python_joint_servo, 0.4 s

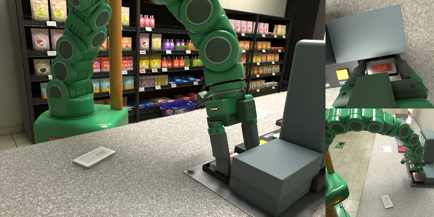R joints -74 11 20 21 -48 15 30, 485 570 37, 24 23 -94, 71 -71 0, 86. Camera 948 465 266, -95 -11 -28, -12 99 4
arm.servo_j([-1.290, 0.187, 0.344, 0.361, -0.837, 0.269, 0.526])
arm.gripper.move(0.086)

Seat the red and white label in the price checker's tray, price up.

arm.servo_j([-1.281, 0.190, 0.340, 0.365, -0.839, 0.261, 0.533])
arm.gripper.move(0.079)
